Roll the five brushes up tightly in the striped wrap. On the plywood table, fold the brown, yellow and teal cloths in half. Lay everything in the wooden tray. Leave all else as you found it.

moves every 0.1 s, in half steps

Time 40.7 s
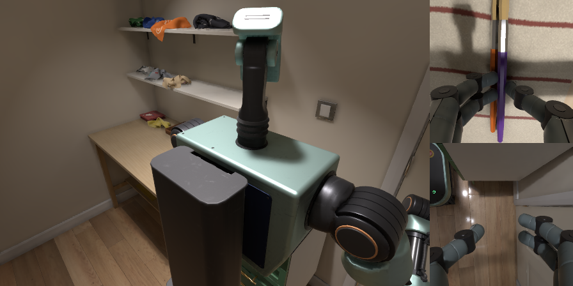C528 R637673391495594532569479570040t500471645i512528646m488528646e598651314 L551694464500600500428500430006t500512645i512488646m488489647e500656407

L497500497500502500500
L497500497500504500500
hold
hold
Lt500494497i500505498m500505498
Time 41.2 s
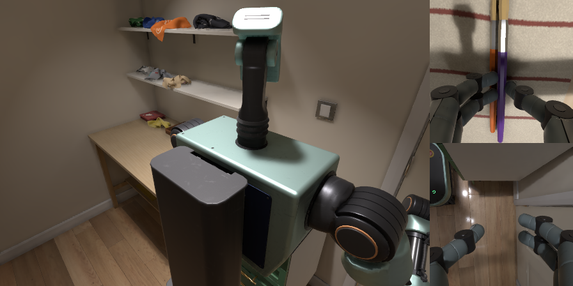C528 R637673391495594532569479570040t500471645i512528646m488528646e598651314 L551694464500600500427500431006t500512645i512489646m488489646e500656407

Lt500498499i500502499m500502499
Lt500501500i500499500m500499500
Lt500502500i500497500m500497500
Lt500503500i500496500m500496500
Lt500504500i500495500m500495500
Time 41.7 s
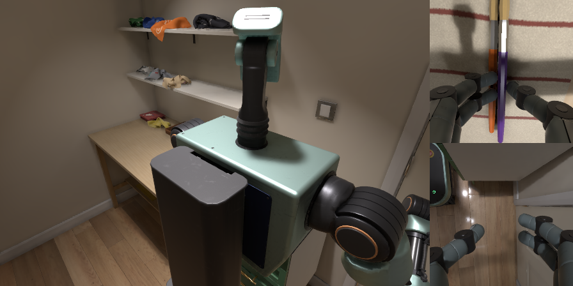C528 R637673391495594533569479570040t500471645i512528646m488528646e598651314 L551694464500600500427500431010t500515645i512487646m488488646e500656407

Lt500503500
Li500496501m500496501
hold
Lm500497501
hold
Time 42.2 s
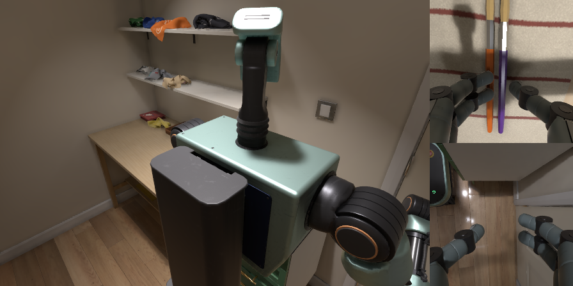C528 R637673391495594533569479570040t500471645i512528646m488528646e598651314 L551694464500600500427500431018t500518645i512483646m488483646e500656407

Li500498500
hold
Li500499500m500499500
L499494501i500501500
L500488503501500499500
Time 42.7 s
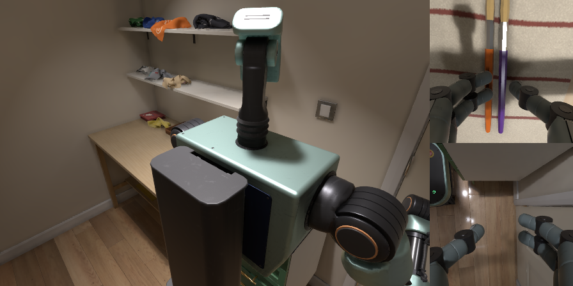C528 R637673391495594532569479570040t500471645i512528646m488528646e598651314 L551694464500600500427500431019t500518645i512481646m488482646e500656407

L502474506503500497500
L505464512503500495500i500499500
L513462526505498493500i500501500m500501500
L519464542509498492500t500499500i500500501m500501500
L524468557510500491500t500496499i500503499m500503499
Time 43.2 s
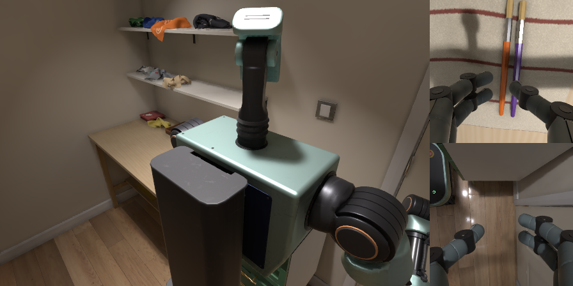C528 R637673391495594533569479570040t500471645i512528646m488528646e598651314 L555686470505600505428507431018t500518645i512482647m488483646e502656412

L526474565509500489500t500499500i500502500m500501500
L528480571509498489500i500501500
L528484571510498491500
L527486570510500491500
L528488571509500489500
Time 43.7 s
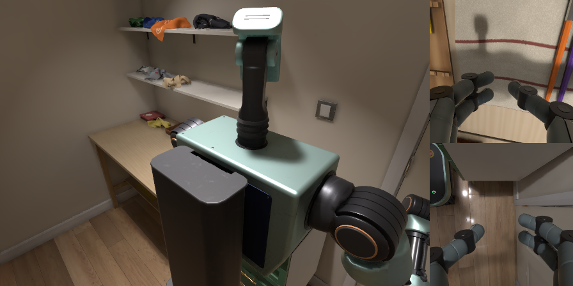C528 R637673391495594532569479570040t500471645i512528646m488528646e598651314 L563681489513598514429519432016t500516645i512484647m488483646e503653428

L530492570509500489500i500501500m500501500
L530494570510498491500
L530496570510498491500
L530500570509500489500
L530504570508500491500
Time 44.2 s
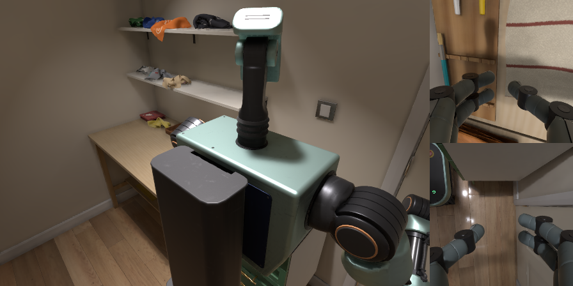C528 R637673391495594532569479570040t500471645i512528646m488528646e598651314 L572680509521595521432530433015t500517645i512484647m488484646e506647441

L531504571510500491500
L531506568510500491500
L532510566508500491500
L534514566509500492500
L536520564507500493500
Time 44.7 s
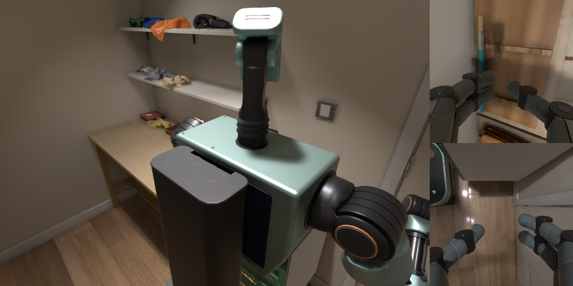C528 R637673391495594532569479570040t500471645i512528646m488528646e598651314 L581683528528592529435540436015t500517645i512484647m488484646e512638452

L534526553506500495500
L530532540
L521536524
L513532512
L505524503
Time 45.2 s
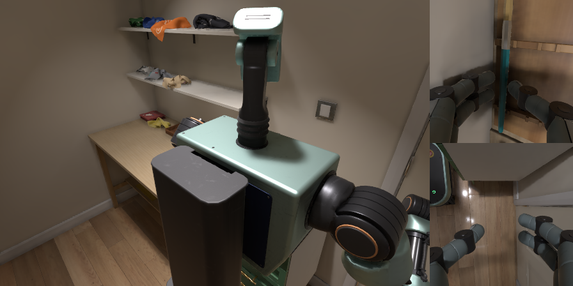C528 R637673391495594532569479570040t500471645i512528646m488528646e598651314 L589692539530590531436543436015t500517645i512484647m488484646e521626460

L500514500
L499506499
hold
hold
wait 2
Lt500496500i500505500m500505500
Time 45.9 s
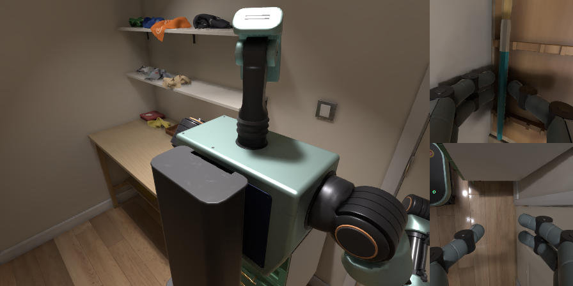C528 R637673391495594532569479570040t500471645i512528646m488528646e598651314 L589694539530590531436543437015t500516645i512485647m488484646e522624460

hold
Lt500496500i500505500
Lt500496500i500505500m500505500
Lt500499499i500502499m500501499
Lt500496498i500504498m500503499
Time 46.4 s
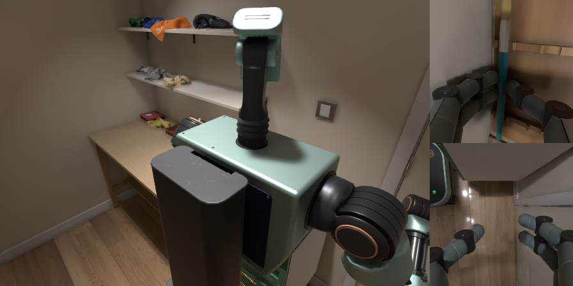C528 R637673391495594533569479570040t500471645i512528646m488528646e598651314 L589694539531590531436543437008t500513646i512489647m488489647e522624460

Lt500492496i500506497m500505497
Lm500506498
Lt500492497
Li500506498
hold
hold
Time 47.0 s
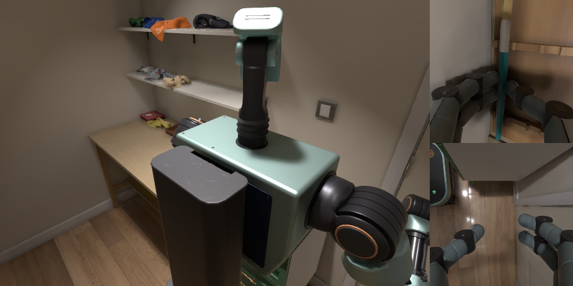C528 R637673391495594532569479570040t500471645i512528646m488528646e598651314 L589694539531590531436543437006t500512645i512489647m488489646e522624460

L497490497
L496480496
L492466494
L488456489
L476456467499500501500
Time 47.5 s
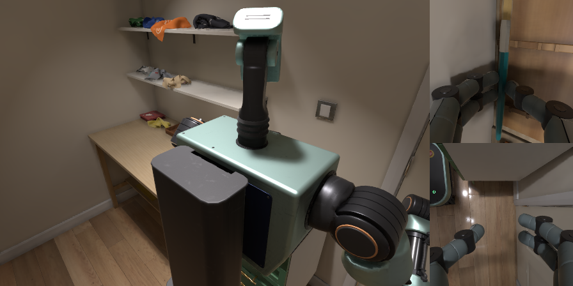C528 R637673391495594532569479570040t500471645i512528646m488528646e598651314 L588688538531590531436543437006t500512645i512489647m488489646e519629458

L466460447496500504500
L461470435493500507500
L462478430491500508500
L463484426490500509500
L466488426490500509500
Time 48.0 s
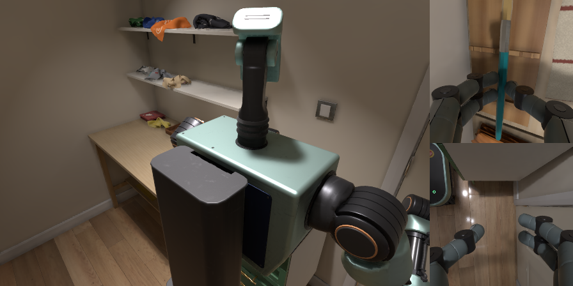C528 R637673391495594532569479570040t500471645i512528646m488528646e598651314 L578681521525593525434536434006t500512645i512489647m488489646e511642448

L468492424490500509500
L466494423489500512500
L466494426489502512500
L465498424490502509500
L465502427490500509500
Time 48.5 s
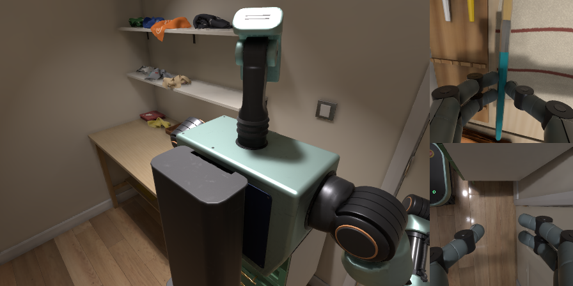C528 R637673391495594532569479570040t500471645i512528646m488528646e598651314 L569680500517597517431524432006t500512645i512489647m488489646e506649437

L468504424488500511500
L468506424488500511500
L469510426490502509500
L466514426491502511500
L466518429489500512500
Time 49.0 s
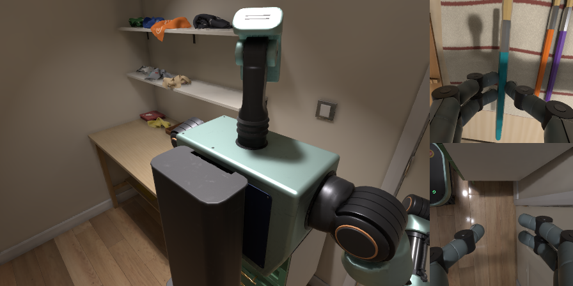C528 R637673391495594532569479570040t500471645i512528646m488528646e598651314 L560682480508599508428511431006t500512645i512489647m488489646e504654422

L467524430488500511500
L470532436490500509500
L476538455493500507500
L486538475
L492530488499502501500
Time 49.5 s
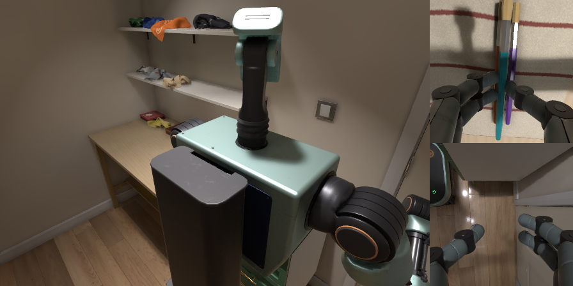C528 R637673391495594533569479570040t500471645i512528646m488528646e598651314 L553691466501600500428501431006t500512645i512489647m488489646e501656410

L495520494
L496508498499500501500
hold
hold
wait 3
L499500501
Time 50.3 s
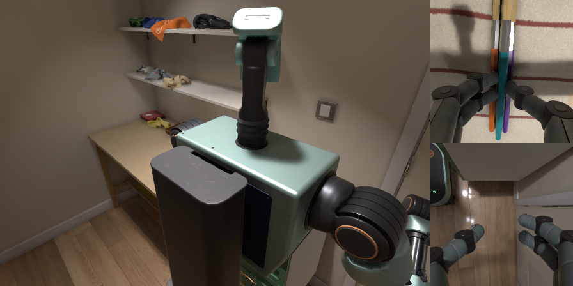C528 R637673391495594533569479570040t500471645i512528646m488528646e598651314 L553694465500600499428499431006t500512645i512489647m488489646e501656409

hold
L500498500
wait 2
Lt500495498i500505498m500505498
Lt500498499i500502499m500502499
Lt500501500i500499500m500499500
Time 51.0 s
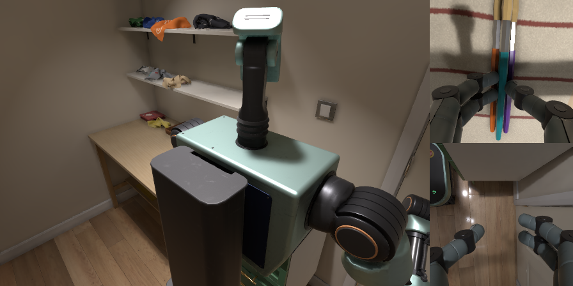C528 R637673391495594532569479570040t500471645i512528646m488528646e598651314 L553694465500600499428499431007t500513645i512489647m488489646e501656409

Lt500502500i500498500m500498500
Lt500503500i500497500m500497500
hold
Lt500501500i500497500m500498500
Lm500498500
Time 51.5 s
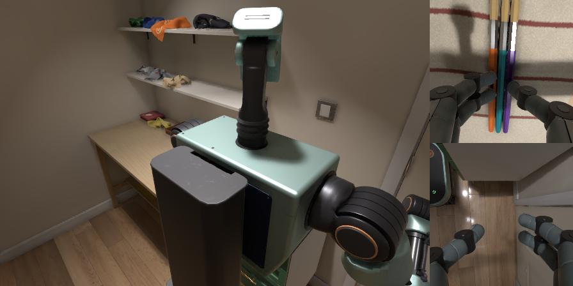C528 R637673391495594532569479570040t500471645i512528646m488528646e598651314 L553694465500600499428499431013t500516645i512486647m488486646e501656409

hold
Lt500501500
hold
hold
L499494501501500499500
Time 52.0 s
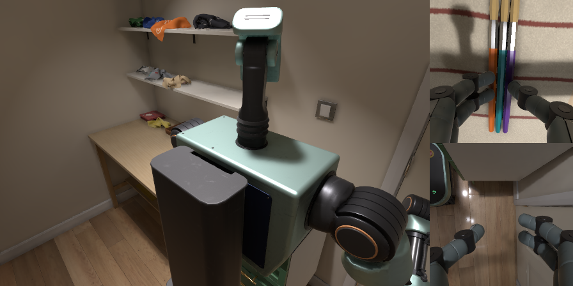C528 R637673391495594532569479570040t500471645i512528646m488528646e598651314 L553694465500600499428499431015t500517645i512484647m488485646e501656409

L500486503
L502476506501500499500
L508466512
L521468521503500497500
L536472532t500501500i500499500m500499500
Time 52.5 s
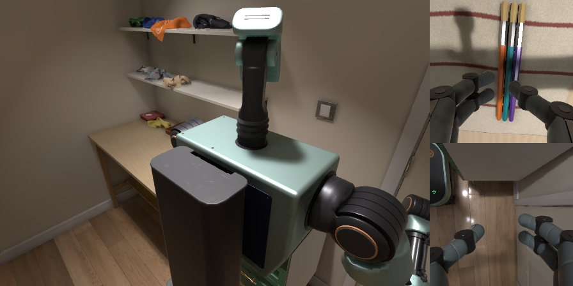C528 R637673391495594533569479570040t500471645i512528646m488528646e598651314 L556688468501600501428502431015t500517645i512484647m488485646e504655412

L550478538501500499500
L559482542501498499500
L563486540503498497500i500499500m500499500
L563490538
L565492533503500497500
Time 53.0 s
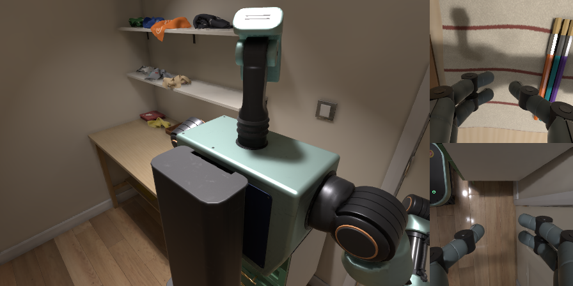C528 R637673391495594532569479570040t500471645i512528646m488528646e598651314 L572684479502600503428503430017t500518645i512483647m488483647e516649424

L568494531502498496500
L571498523503498495500
L574500514
L575502506504500496500
L574502501506500495500
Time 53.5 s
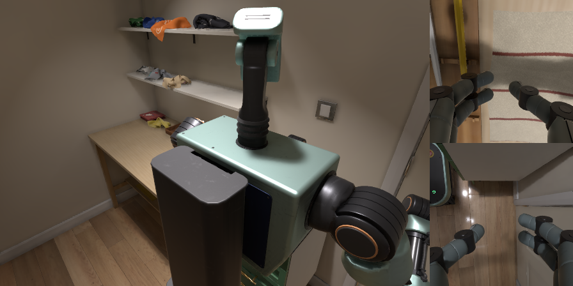C528 R637673391495594532569479570040t500471645i512528646m488528646e598651314 L592684485505600505429507430018t500518645i512483647m488483647e529639431

L575504497505498493500
L572508497503498495500
L564516499504500496500
L548524503
L527530503
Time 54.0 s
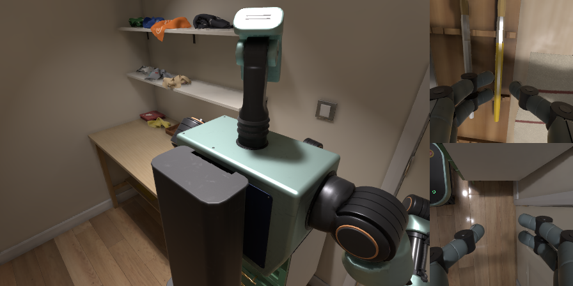C528 R638673391495594533569479570040t500471645i512528646m488528646e598651314 L611688485507599508430511430018t500518645i512483647m488483647e540627436

L510532502500500497500
L499524501
L496516501
hold
hold
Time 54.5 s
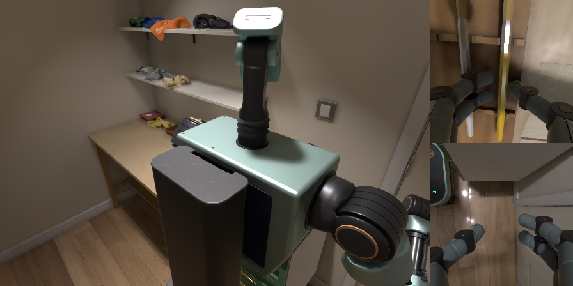C528 R637673391495594533569479570040t500471645i512528646m488528646e598651314 L612694485508599508430512430018t500518645i512483647m488483647e541624438

hold
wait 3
L496498498
hold
hold
Lt500497500i500505500m500504500
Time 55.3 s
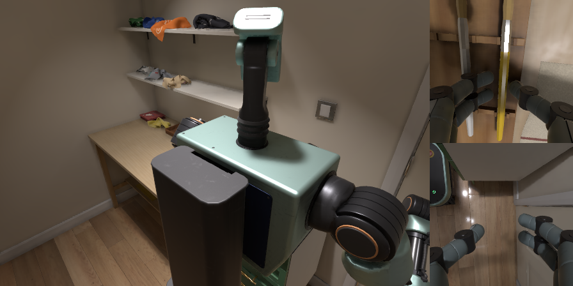C528 R637673391495594533569479570040t500471645i512528646m488528646e598651314 L612694485508599508430512430017t500518645i512483647m488483647e541625438

Lt500496500m500505500
Lt500496500i500505500m500505500
Lt500496500i500506500m500505500
Lt500496500i500506500m500505500
Lt500501500i500501500m500501500
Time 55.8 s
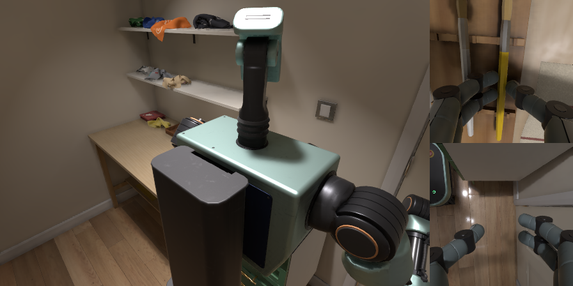C528 R637673391495594533569479570040t500471645i512528646m488528646e598651314 L612694485508599509430512430008t500514646i512489648m488489647e541625438

L496498498t500497498i500503498m500502498
Lt500493497i500505497m500504498
Lt500491496i500506497m500506497
hold
hold
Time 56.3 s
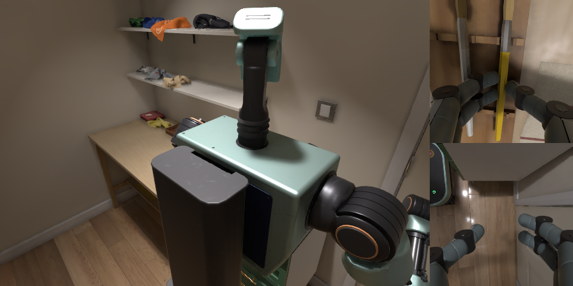C528 R637673391495594533569479570040t500471645i512528646m488528646e598651314 L612694485508599508430512430006t500513645i512490647m488489646e540625438

L497490500
L496482498
L493468498
L487458498
L462460499499500501500
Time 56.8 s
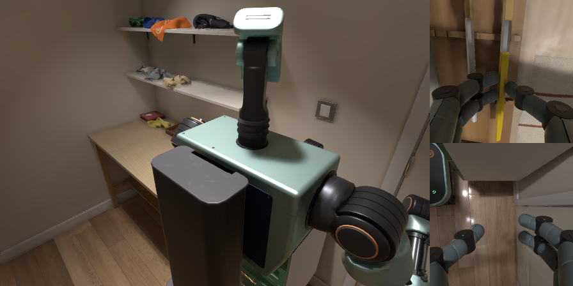C528 R637673391495594533569479570040t500471645i512528646m488528646e598651314 L610687485508599508430512430006t500513645i512490647m488489646e540627436

L434472498497500503500
L419482500497500503500
L418488501496502504500
L418492498496502504500
L417494494497500505500
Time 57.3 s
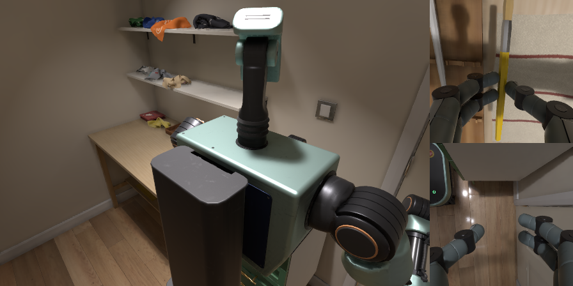C528 R637673391495594532569479570040t500471645i512528646m488528646e598651314 L589683485506600505429508430006t500513645i512490647m488489646e528640430

L419496487497500505500
L422498478496502504500
L425502470494502505500
L428504465494500505500
L429508462496502504500
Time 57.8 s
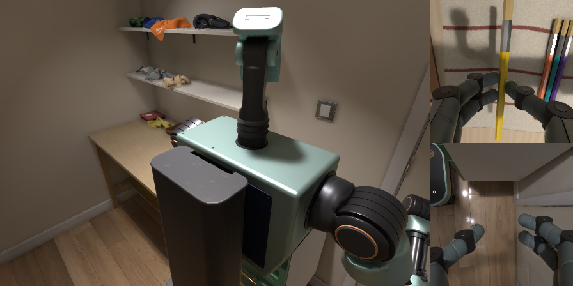C528 R637673391495594532569479570040t500471645i512528646m488528646e598651314 L568684477502600501428503430006t500513645i512490647m488489646e515650424

L432512459494502502500
L433518455494502502500
L439524455496500504500
L454528461496500504500
L475528472
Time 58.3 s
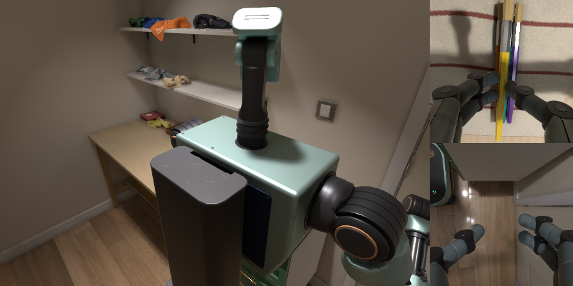C528 R637673391495594533569479570040t500471645i512528646m488528646e598651314 L554689467500600498427499431006t500513645i512490647m488489646e502656413

L488524481500500503500
L495514488500500503500
L498506494
hold
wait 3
L500500500
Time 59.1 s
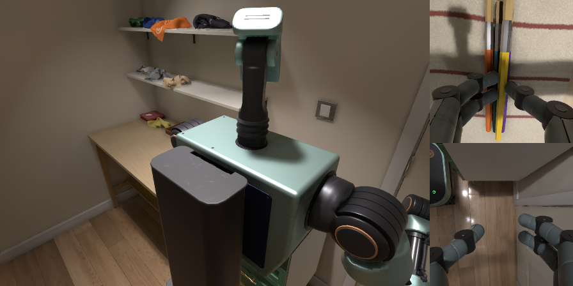C528 R637673391495594533569479570040t500471645i512528646m488528646e598651314 L552693464499600497427497431006t500513645i512490647m488489646e501656410

hold
hold
hold
L499500499500498500500
L499502499
L497504500500498500500
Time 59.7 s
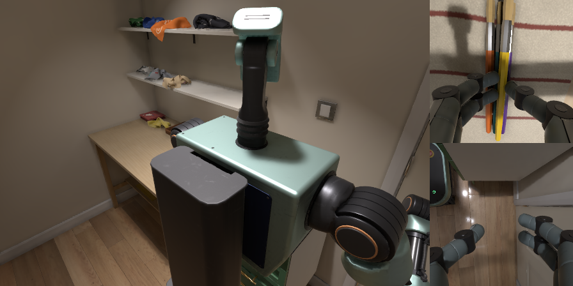C528 R637673391495594532569479570040t500471645i512528646m488528646e598651314 L553694464499600497428497431006t500513645i512490647m488489646e501656410

L497504500500496500500
hold
hold
hold
Lt500496499i500503499m500503499
Lt500499500i500501500m500501500
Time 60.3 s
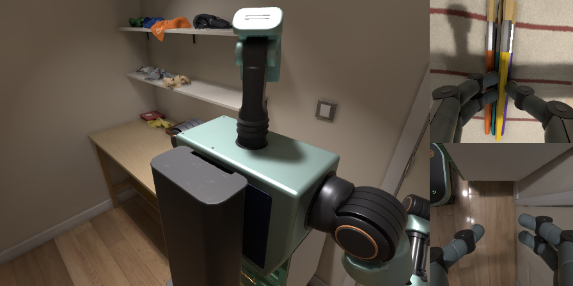C528 R637673391495594532569479570040t500471645i512528646m488528646e598651314 L553695464499600497429497429006t500513645i512489647m488489646e501656410

Lt500502500i500498500m500498500
Li500498500m500498500
hold
Lt500501500m500499500
Lt500499500i500498500m500499500
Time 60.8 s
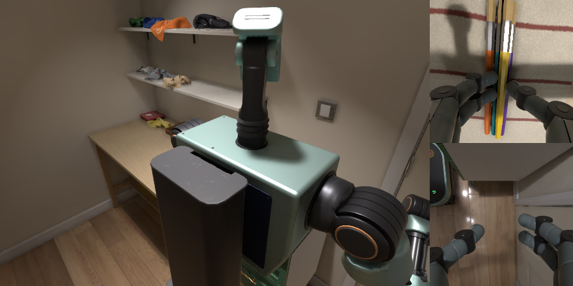C528 R637673391495594532569479570040t500471645i512528646m488528646e598651314 L553695464499600497429497429010t500515645i512487647m488487646e501656410

Lt500499500i500498500m500499500
Li500498500
hold
Lt500501500
hold
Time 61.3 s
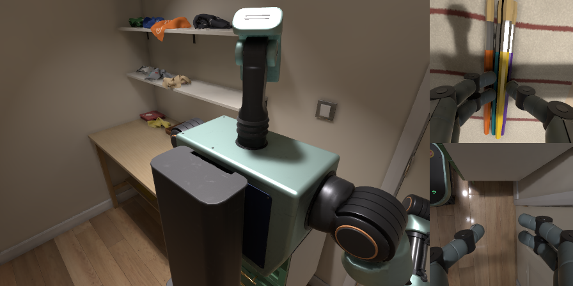C528 R637673391495594532569479570040t500471645i512528646m488528646e598651314 L553695464499600497429497429011t500514645i512486647m488486646e501656410

hold
L499494501
L499486501
L498474504501500499500m500499500
L504466507t500501500i500499500
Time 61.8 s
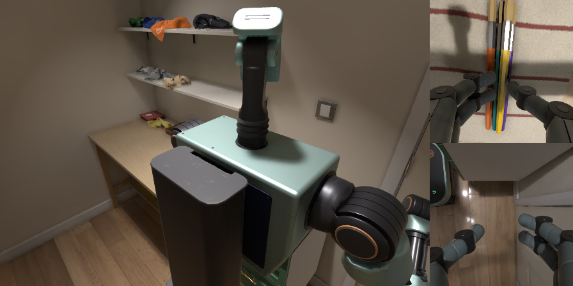C528 R637673391495594532569479570040t500471645i512528646m488528646e598651314 L553692465499600497429497429012t500515645i512486647m488486646e501656410

L519464521504500496500
L535466533506500495500t500502501i500499500m500498500
L547472544506500495500i500499500
L555478550506500495500t500502500i500499500m500498500
L558484553507500493500t500501500i500499500
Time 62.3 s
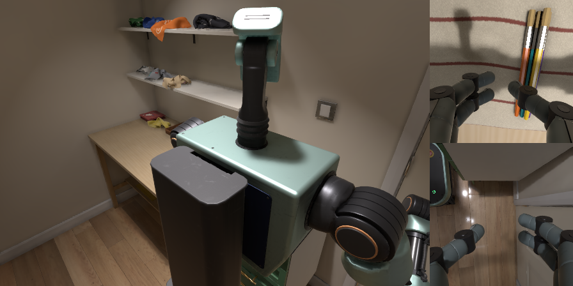C528 R637673391495594532569479570040t500471645i512528646m488528646e598651314 L563684475503600502429503429016t500517646i512484647m488484646e510653419

L558488550507500493500t500501500
L560490549507500493500
L561494550509500492500
L561498550509500492500
L561500547508500491500
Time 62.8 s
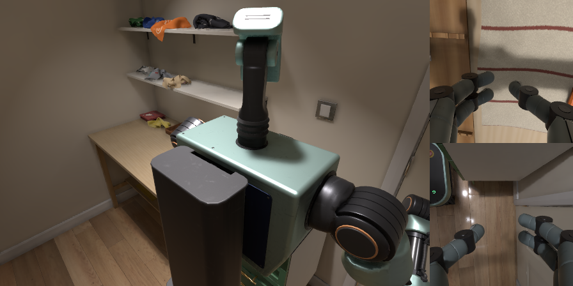C528 R637673391495594533569479570040t500471645i512528646m488528646e598651314 L581682489509599509430512430017t500518645i512484647m488483646e520645430

L564502545508500491500
L564506542507500493500
L566508541507498493500
L564512539508498491500
L560520537506500492500
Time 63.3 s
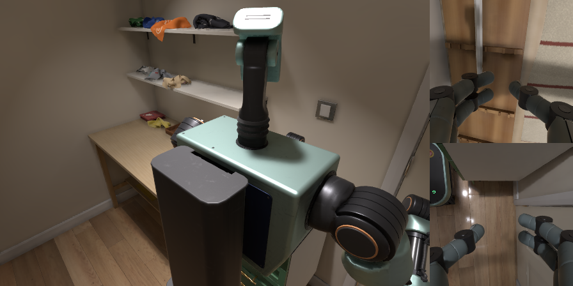C528 R637673391495594532569479570040t500471645i512528646m488528646e598651314 L599685501515598515431521430017t500518645i512484647m488483646e530634440

L548528533
L526532520503500497500
L509534510
L500526503
L499514501
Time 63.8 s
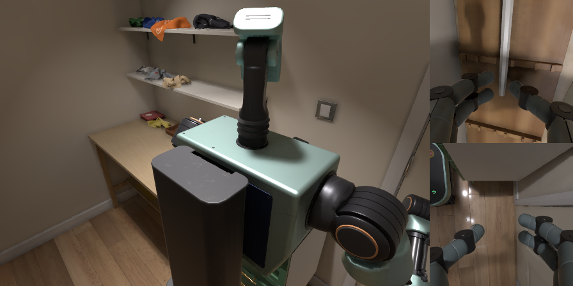C528 R637673391495594533569479570040t500471645i512528646m488528646e598651314 L606693506516597517432523431017t500518645i512484647m488483646e535625447

L497508500
hold
hold
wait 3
L497496497
hold
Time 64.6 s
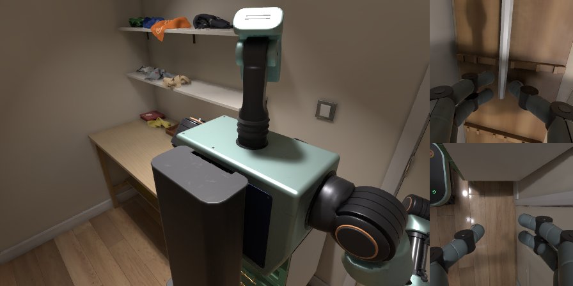C528 R637673391495594532569479570040t500471645i512528646m488528646e598651314 L606695506517597517432524431017t500518645i512484647m488483646e535624447

hold
L496498498
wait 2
Lt500495500i500505500m500505500
hold
Lt500495500i500505500
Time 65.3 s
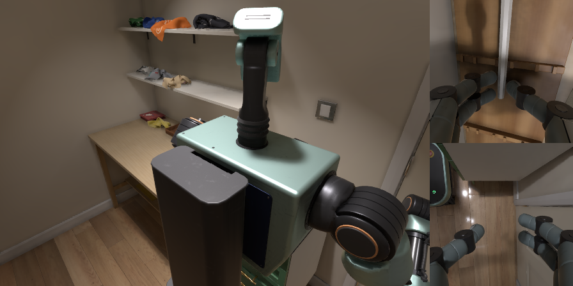C528 R637673391495594532569479570040t500471645i512528646m488528646e598651314 L606695506517597517432524431009t500514646i512487647m488487646e535625447

Lt500495500i500506500m500505500
Lt500495500i500506500m500505500
Lt500500499i500501500m500505500
Lt500496498i500504498m500502499
Lt500491495i500507496m500505497
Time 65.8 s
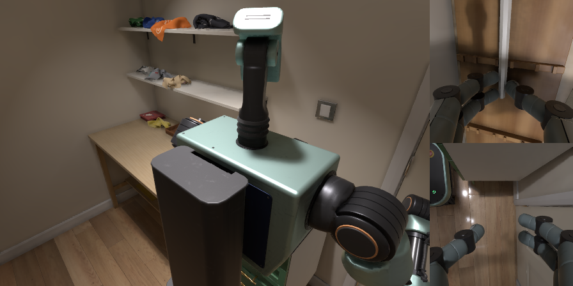C528 R637673391495594532569479570040t500471645i512528646m488528646e598651314 L606694506517597517432524431006t500513646i512489647m488490647e535625447

Lt500485494i500511495m500507496
Lt500486494m500509496
hold
hold
L497490500
L496482498
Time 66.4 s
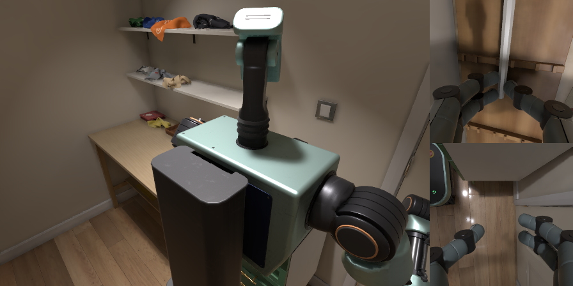C528 R637673391495594532569479570040t500471645i512528646m488528646e598651314 L606693506517597517432524431004t500511645i512490647m488490646e535625447

L495470497
L492460497
L474456491499500501500
L454460485497500503500
L440470484496500504500
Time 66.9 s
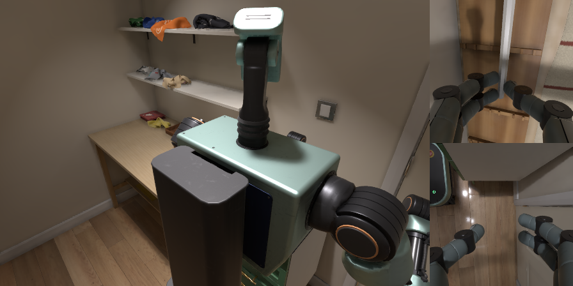C528 R637673391495594532569479570040t500471645i512528646m488528646e598651314 L599684504516597516431522431004t500511645i512490647m488490646e531631443

L432480483496502504500
L430488482494502505500
L427492482494500505500
L429494483494500505500
L427494482494500508500
